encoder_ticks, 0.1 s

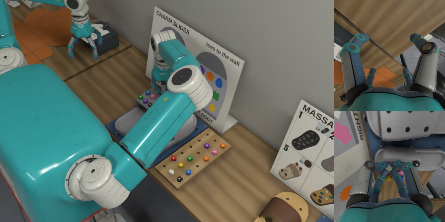R joints 114 21 -95 75 -64 76 113, 464 27 106, 0 0 -100, -74 67 0, 12, tips 0 -13 122, 12 0 123, 0 12 123, -12 0 123. L joints 104 96 -87 128 -69 86 -36, 346 350 157, -1 0 -100, 6 -100 0, 109, tips 0 61 123, 61 0 123, 0 -61 123, -61 0 123. Torso joints 358. Base. Camera -151 -773 1075, 42 54 -73, 78 -62 -1
3342,2290,967,2903,1323,2911,3334,12,0,-13,122,12,0,123,0,12,123,-12,0,123,3226,3145,1061,3504,1259,3028,1642,109,0,61,123,61,0,123,0,-61,123,-61,0,123,358,0,0,2048

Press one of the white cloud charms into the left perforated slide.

3341,2289,966,2902,1321,2909,3334,0,0,-7,119,2,0,118,0,1,118,-3,0,118,3226,3145,1061,3504,1259,3028,1642,108,0,61,123,61,0,123,0,-61,123,-61,0,123,358,0,0,2048
